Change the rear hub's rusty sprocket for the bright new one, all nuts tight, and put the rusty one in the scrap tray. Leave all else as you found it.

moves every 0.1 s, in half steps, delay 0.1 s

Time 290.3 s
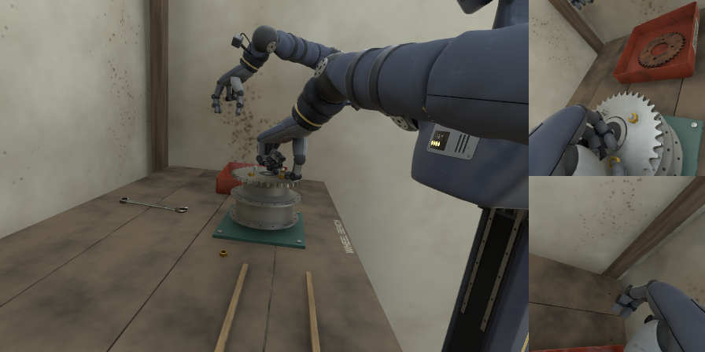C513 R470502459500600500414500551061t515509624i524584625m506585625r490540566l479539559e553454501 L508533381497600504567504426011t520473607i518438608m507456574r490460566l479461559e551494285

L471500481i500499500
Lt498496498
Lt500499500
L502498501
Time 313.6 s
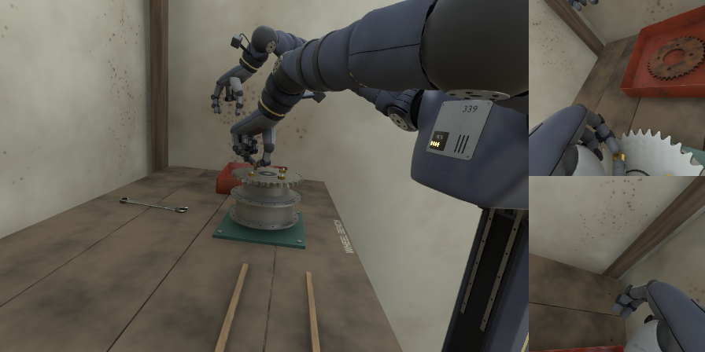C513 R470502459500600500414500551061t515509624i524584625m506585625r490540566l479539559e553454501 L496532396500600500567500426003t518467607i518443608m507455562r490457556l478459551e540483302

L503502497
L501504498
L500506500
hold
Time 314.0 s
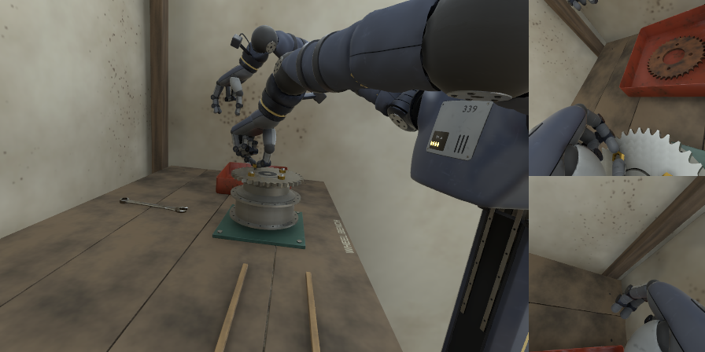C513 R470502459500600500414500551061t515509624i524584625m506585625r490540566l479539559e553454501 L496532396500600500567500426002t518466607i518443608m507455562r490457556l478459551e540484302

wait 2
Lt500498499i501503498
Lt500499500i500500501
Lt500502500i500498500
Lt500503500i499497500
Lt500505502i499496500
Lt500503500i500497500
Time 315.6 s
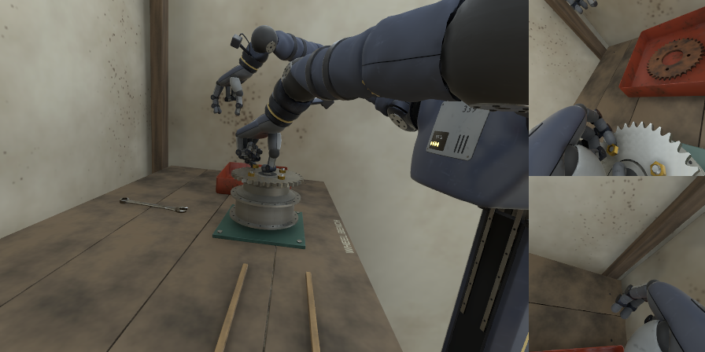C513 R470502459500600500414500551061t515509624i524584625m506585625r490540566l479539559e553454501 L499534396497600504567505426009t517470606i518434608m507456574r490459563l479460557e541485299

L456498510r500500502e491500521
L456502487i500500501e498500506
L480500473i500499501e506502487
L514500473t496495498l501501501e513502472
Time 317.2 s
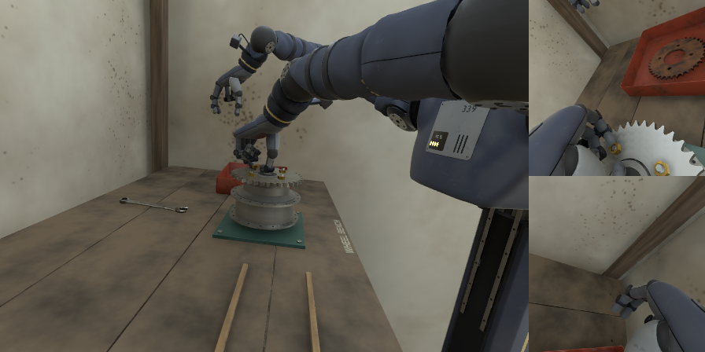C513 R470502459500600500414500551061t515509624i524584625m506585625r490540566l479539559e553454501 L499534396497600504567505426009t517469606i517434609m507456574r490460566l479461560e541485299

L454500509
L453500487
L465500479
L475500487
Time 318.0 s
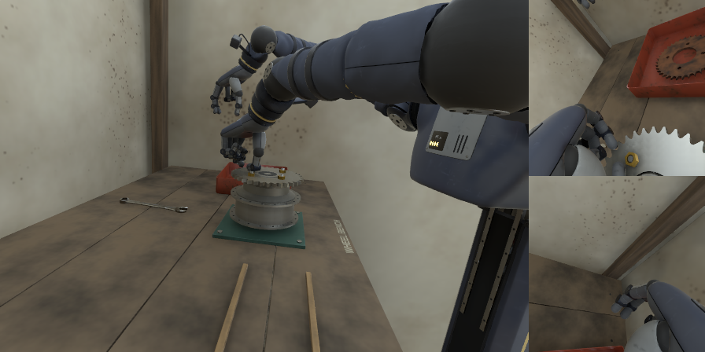C513 R470502459500600500414500551061t515509624i524584625m506585625r490540566l479539559e553454501 L491533395497600504567505426007t517469606i518437608m507456574r490460566l479461560e540486302

hold
L500502497
hold
hold
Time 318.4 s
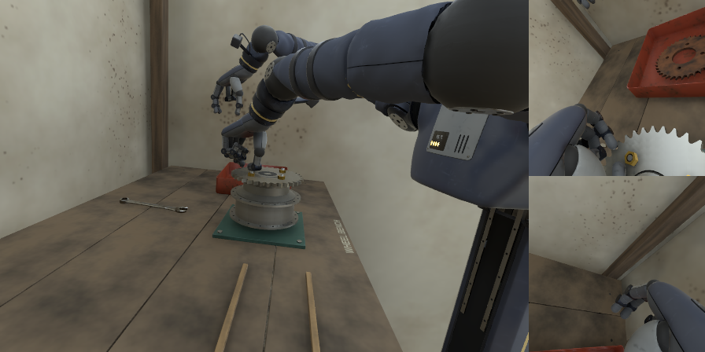C513 R470502459500600500414500551061t515509624i524584625m506585625r490540566l479539559e553454501 L490534395497600504567505426007t517469606i518437608m507456574r490460566l479461560e541486301

hold
hold
L526500490e508488484
L551500485
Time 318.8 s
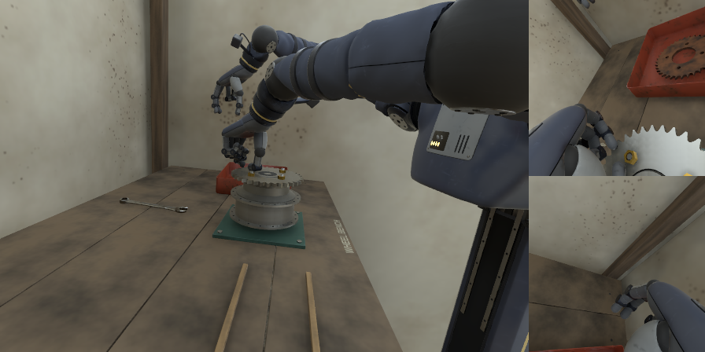C513 R470502459500600500414500551061t515509624i524584625m506585625r490540566l479539559e553454501 L491534395497600504567505426007t517469606i518437608m507456574r490460566l479461560e541485300

L551498501
L535500521
L503502528
L464500519i501506498
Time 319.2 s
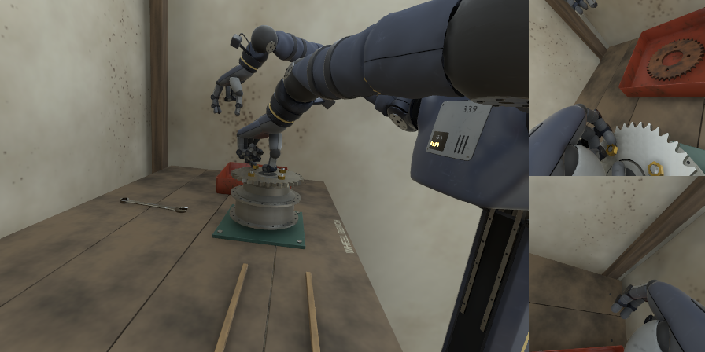C513 R470502459500600500414500551061t515509624i524584625m506585625r490540566l479539559e553454501 L500534396497600504567505426008t517469606i517435608m507456574r490460566l479461560e541485300

L452500499i500501499
L465502479i500499500
L497500472
L534502481
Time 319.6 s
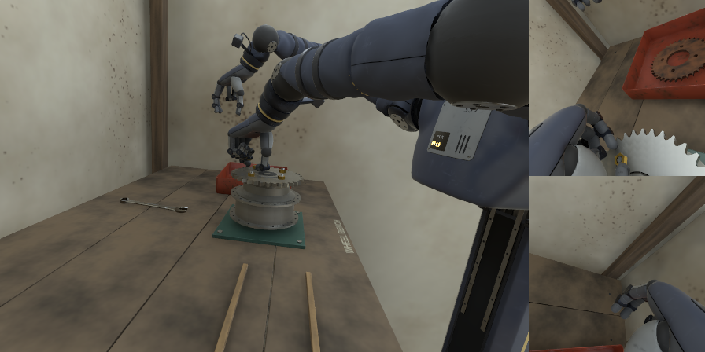C513 R470502459500600500414500551061t515509624i524584625m506585625r490540566l479539559e553454501 L493533395497600504568505426008t518470607i518437607m507456574r490460566l479461560e542486300

L547500503
L538498520i500501500e498488506
L504500529
L464498519i501506498
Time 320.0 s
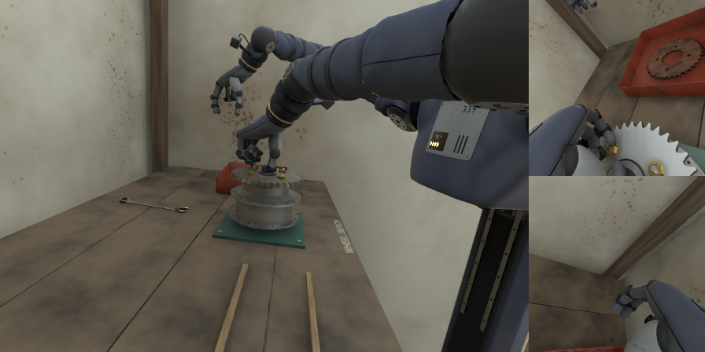C513 R470502459500600500414500551061t515509624i524584625m506585625r490540566l479539559e553454501 L500534396497600504567505426008t517469606i517435608m507456574r490460566l479461560e541484300

L452500499i500501499
L465502479
L497500472i500499501
L534502481
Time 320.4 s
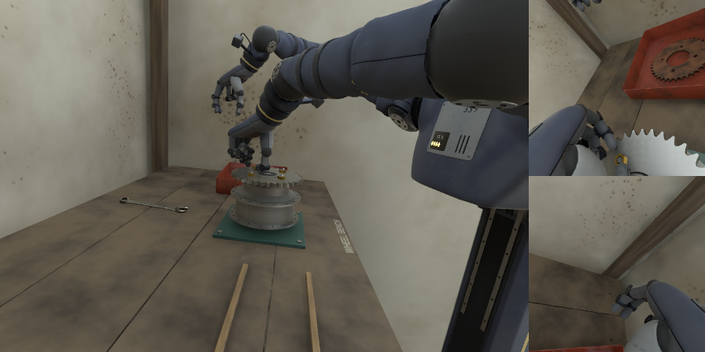C513 R470502459500600500414500551061t515509624i524584625m506585625r490540566l479539559e553454501 L493533395497600504568505426008t518470607i518437607m507456574r490460566l479461560e542485300

L547500503
L536498519
L503500528i501506497
L464500519i501506497e487498528
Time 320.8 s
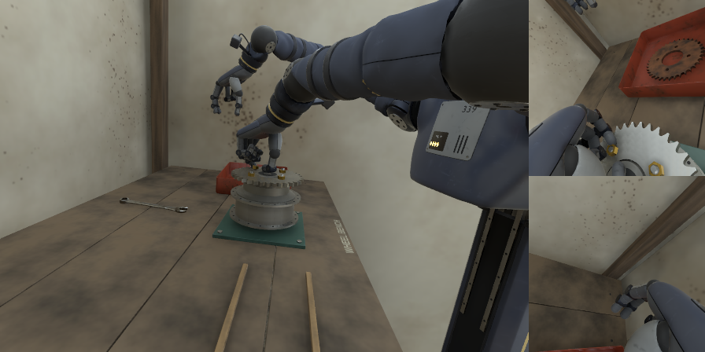C513 R470502459500600500414500551061t515509624i524584625m506585625r490540566l479539559e553454501 L499534397497600504567505426008t517469606i518436608m507456574r490460566l479461560e541485300

L453500500i500501499e494496513
L461500481
L471500481i500499501
hold
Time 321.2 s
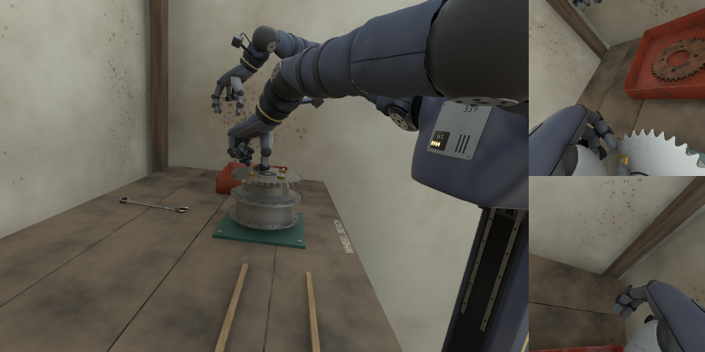C513 R470502459500600500414500551061t515509624i524584625m506585625r490540566l479539559e553454501 L492533395496600504568505426009t518470607i518437607m507456574r490460566l479461560e541485301

hold
hold
L503498497
hold
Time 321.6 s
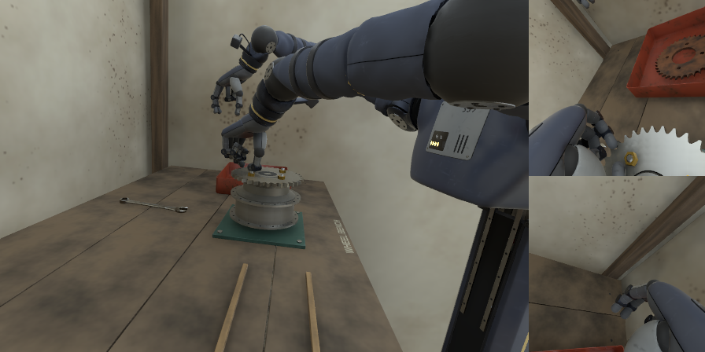C513 R470502459500600500414500551061t515509624i524584625m506585625r490540566l479539559e553454501 L491534395497600504567505426007t517469606i518437608m507456574r490460566l479461560e541485301

L512500495
L539500488
L552500494
L545498511
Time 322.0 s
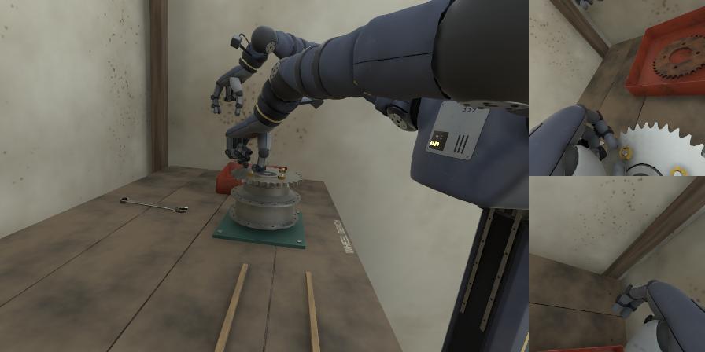C513 R470502459500600500414500551061t515509624i524584625m506585625r490540566l479539559e553454501 L497534393496600504568506427009t517469606i517433609m507456574r490460566l479461560e543485297

L521500525
L481502526i501508497
L454500512i500503499
L455500489i500501500
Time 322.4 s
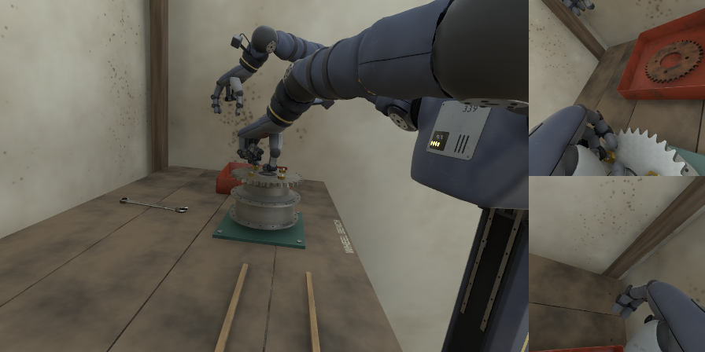C513 R470502459500600500414500551061t515509624i524584625m506585625r490540566l479539559e553454501 L495534398497600504567505426010t518472607i518438607m507456574r490460566l479461560e540485302

L480500473i500499500e507494485
L514500473
L543502492
L547500513
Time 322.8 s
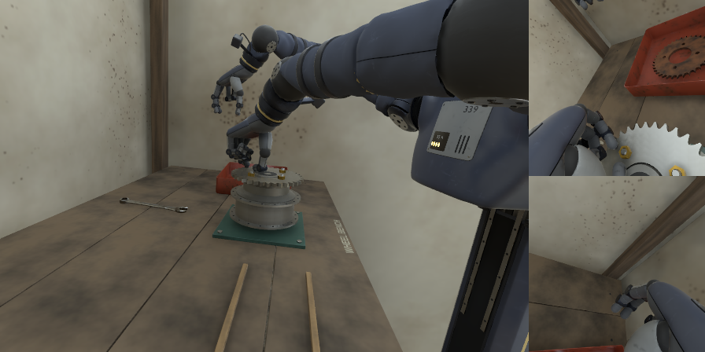C513 R470502459500600500414500551061t515509624i524584625m506585625r490540566l479539559e553454501 L496534393497600504567505426008t517469606i518436608m507456574r490460566l479461560e543484298

L522500526
L481500526i501507498
L454500509
L455502486i500501500
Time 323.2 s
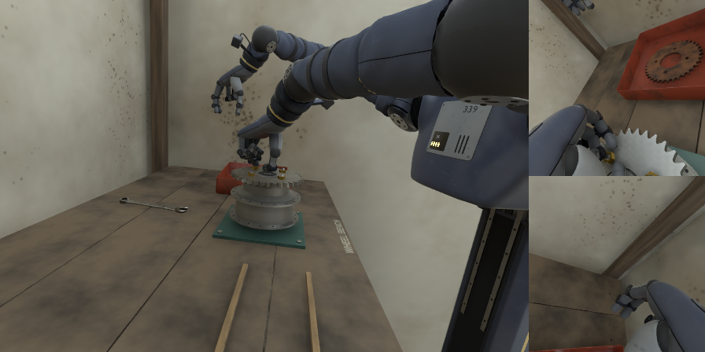C513 R470502459500600500414500551061t515509624i524584625m506585625r490540566l479539559e553454501 L496533398497600504567505426008t517470606i518437608m507456574r490460566l479461560e540485302

L480500473
L519500474i500499500
L546500491
L547498513e503488497
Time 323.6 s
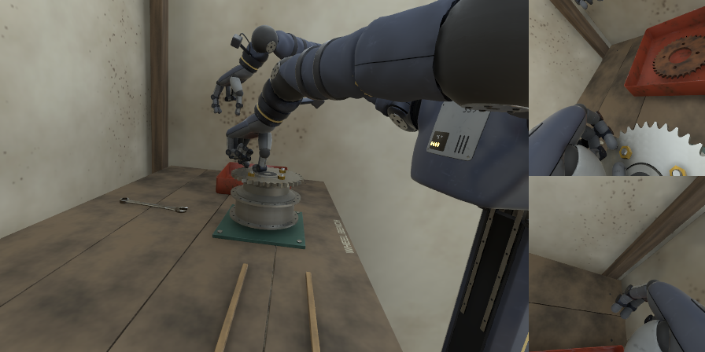C513 R470502459500600500414500551061t515509624i524584625m506585625r490540566l479539559e553454501 L497534393496600504568505427009t517469606i517433609m507456574r490460566l479461560e543485297

L522500526
L481502526i501507498
L453500510
L453502487i500501500
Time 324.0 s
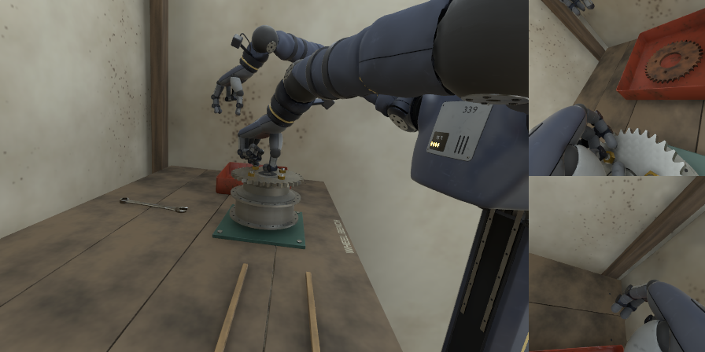C513 R470502459500600500414500551061t515509624i524584625m506585625r490540566l479539559e553454501 L495534398497600504567505426010t519472607i518437608m507456574r490460566l479461560e540485302

L479500472
L519500474t497495498
L546502491
L547500513
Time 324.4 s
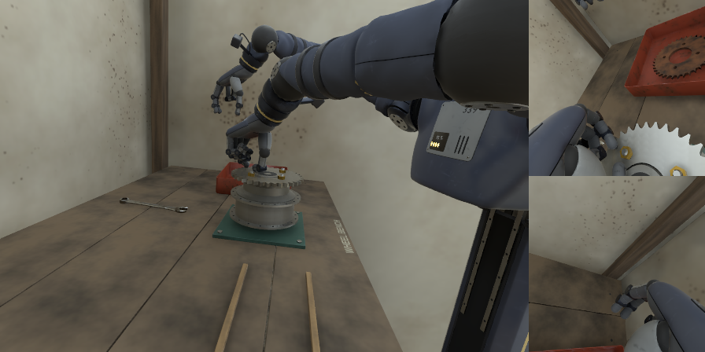C513 R470502459500600500414500551061t515509624i524584625m506585625r490540566l479539559e553454501 L496534393497600504567505426008t517469606i518436608m507456574r490460566l479461560e543485297

L522500526t501500501e493492515
L481502526i501507498e487492528
L454500509
L455502486i500500499
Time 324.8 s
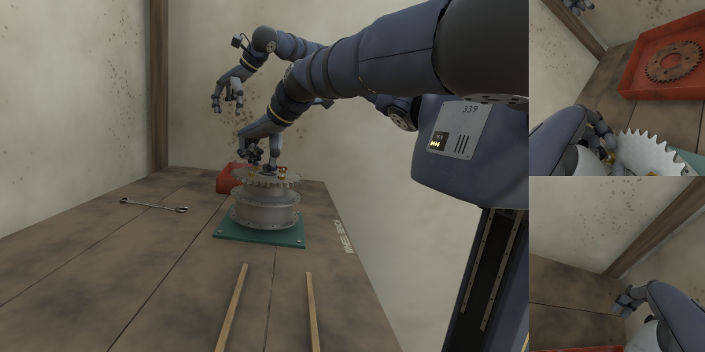C513 R470502459500600500414500551061t515509624i524584625m506585625r490540566l479539559e553454501 L496534398497600504567505426008t518470607i518437608m507456574r490460566l479461560e540484302

L480500473t498498499i500499500
L519502474t496495498
L546502491
L547498513
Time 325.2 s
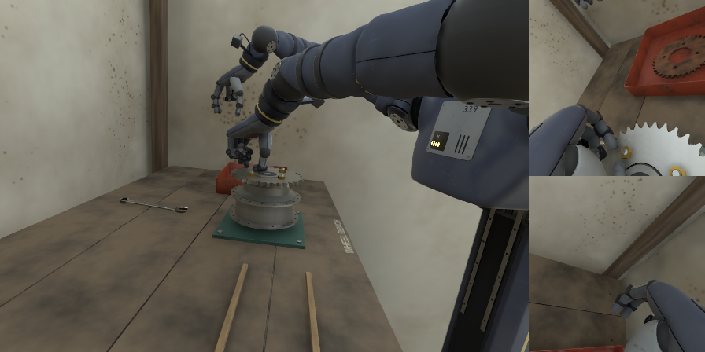C513 R470502459500600500414500551061t515509624i524584625m506585625r490540566l479539559e553454501 L497534393496600504568505427009t517469606i517433609m507456574r490460566l479461560e543485297

L522500526t501501500i501504499
L480504525i501507498
L451500509
L455500489i500501500
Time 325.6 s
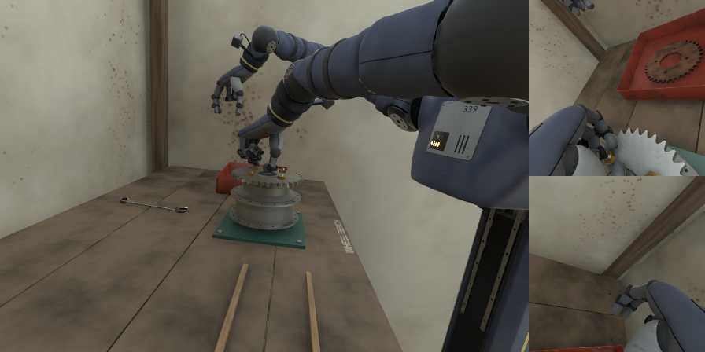C513 R470502459500600500414500551061t515509624i524584625m506585625r490540566l479539559e553454501 L495534398497600504567505426011t520472607i518437608m507456574r490460566l479461560e540485302

L480500473t497496499i500499500e507494485
L516502471
L543502489
L545498511
